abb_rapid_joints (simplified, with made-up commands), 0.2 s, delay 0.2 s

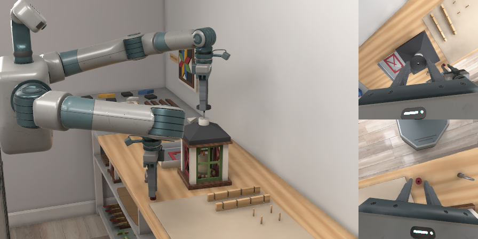R joints 90 33 -111 123 -103 73 112, 470 -133 35, 0 -1 -100, 34 94 -1, 40. L joints 100 6 -83 63 96 -101 34, 702 -9 307, 0 0 -100, -40 -92 0, 55. Torso joints 723. Base. Camera 89 -1940 918, 25 92 -31, 97 -26 -1
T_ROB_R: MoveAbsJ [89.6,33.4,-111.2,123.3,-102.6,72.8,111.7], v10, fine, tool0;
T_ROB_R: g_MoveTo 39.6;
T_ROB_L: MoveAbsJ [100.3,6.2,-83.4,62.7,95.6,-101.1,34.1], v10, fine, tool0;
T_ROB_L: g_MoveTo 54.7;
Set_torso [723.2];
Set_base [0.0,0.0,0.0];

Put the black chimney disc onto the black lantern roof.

T_ROB_L: MoveAbsJ [99.5,6.1,-83.7,62.7,95.1,-100.4,34.1], v30, fine, tool0;
T_ROB_L: g_MoveTo 44.8;
Set_base [-0.2,0.0,0.0];
